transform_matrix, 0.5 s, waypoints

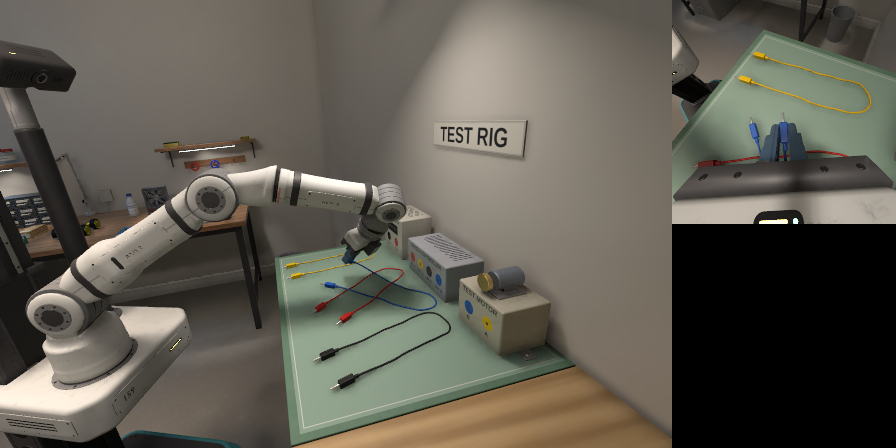R 627 296 71, -52 36 -78, 57 82 0, 11. Camera 760 -465 442, -19 92 -33, 98 17 -9
matrix: -0.638 0.571 -0.517 0.627 0.447 0.821 0.355 0.296 0.627 -0.005 -0.779 0.071; gripper: 0.011

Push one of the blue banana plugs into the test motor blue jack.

matrix: -0.154 0.980 -0.128 0.678 0.758 0.201 0.621 0.220 0.634 -0.001 -0.773 0.092; gripper: 0.000
